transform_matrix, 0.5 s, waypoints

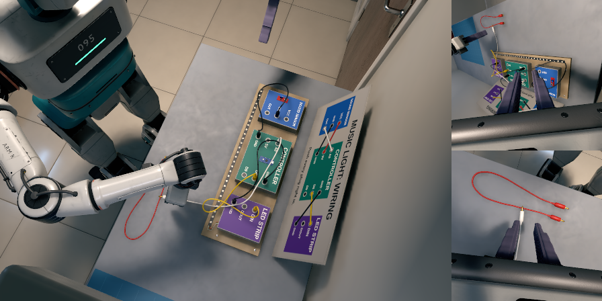R 468 -99 87, -25 -11 -96, -47 88 2, 30. L 417 365 246, 24 -62 -74, -30 68 -67, 23. Camera 732 -214 1071, -21 28 -94, 78 63 2
right matrix: -0.849 -0.467 -0.247 0.468 -0.455 0.884 -0.108 -0.099 0.269 0.021 -0.963 0.087; gripper: 0.030
left matrix: -0.924 -0.300 0.238 0.417 -0.382 0.682 -0.624 0.365 0.025 -0.667 -0.744 0.246; gripper: 0.023

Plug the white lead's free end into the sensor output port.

right matrix: -0.807 -0.489 -0.330 0.461 -0.453 0.872 -0.184 -0.118 0.378 0.001 -0.926 0.035
left matrix: -0.924 -0.299 0.238 0.417 -0.381 0.680 -0.626 0.365 0.026 -0.669 -0.743 0.246
